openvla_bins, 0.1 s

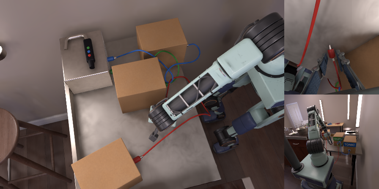R 92 85 1007, 11 6 99, -98 -16 12, 29. Base. Camera 1853, -4 -43 -90

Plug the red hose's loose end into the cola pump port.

128 128 131 128 128 128 54 128 128 128
